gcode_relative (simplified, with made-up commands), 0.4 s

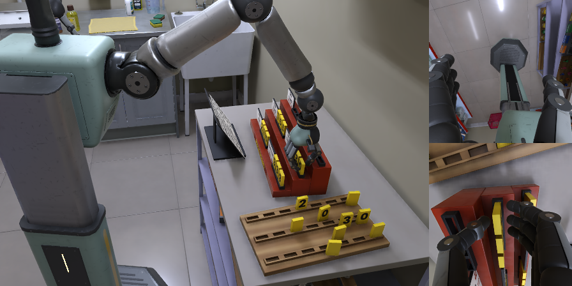R 148 -713 127, 0 -1 -100, -18 98 -1, 24, tips 0 -25 145, 23 18 147, 0 17 146, -23 18 147. L 381 151 433, 0 0 -100, 0 -100 0, 126, tips 0 76 145, 23 -74 147, 0 -74 147, -23 -74 147. Base. Camera -849 -524 890, 82 8 -57, 9 -100 0

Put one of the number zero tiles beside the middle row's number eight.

T1 G91 G1 X0.0 Y0.0 Z0.0 A0.0 B0.0 C0.0 S16.4
T1 M100 (thumb) 0.0 6.4 -0.3
T1 M100 (middle) 0.0 -1.9 0.6
